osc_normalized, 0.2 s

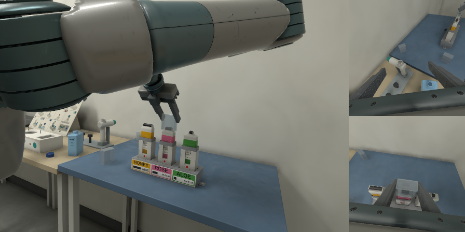R 600 -192 1014, 71 -5 -70, -8 -100 0, 57. L 694 367 1035, 44 -63 -64, -82 -57 -1, 128. Base. Camera -88 -473 1130, 92 35 -14, 37 -93 7

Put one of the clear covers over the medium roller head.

[-0.002, 0.001, -0.122, 0.000, 0.000, 0.000, 0.16, 0.000, 0.000, 0.000, 0.000, 0.000, 0.000, -1.00, 0.000, 0.000, 0.000]
